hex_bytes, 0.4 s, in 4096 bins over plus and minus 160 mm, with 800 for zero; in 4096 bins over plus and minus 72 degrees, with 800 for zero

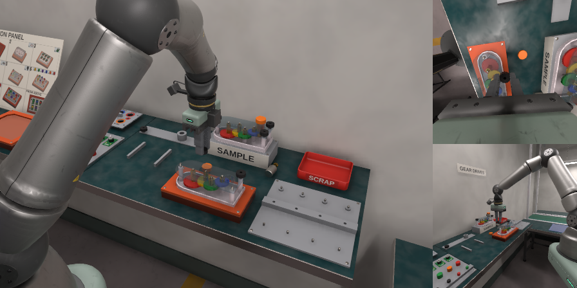R -34 487 751, 0 100 0, 48 0 88, 22. Base. Camera 601, 0 54 84, 100 0 0

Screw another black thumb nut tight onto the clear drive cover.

39D5448117F78083BBFF2800800800
